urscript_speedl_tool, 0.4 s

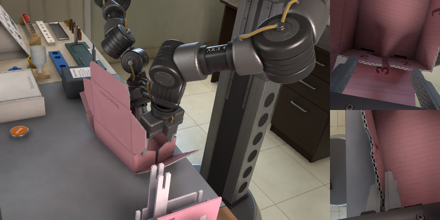R -7 647 934, 19 94 -29, -77 -4 -64, 3. L 37 585 758, -5 98 19, 77 -8 63, 85. Base. Camera 668, 5 53 85, 99 -10 0

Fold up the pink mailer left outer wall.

speedl(in_tool([-0.001, -0.001, -0.001, 0.00, -0.02, -0.01]), a=5) # right
rq_move(200) # right
speedl(in_tool([0.007, 0.010, 0.022, 0.24, 0.00, 0.03]), a=5) # left
rq_move(70) # left
set_base([0.000, 0.000, 0.000])
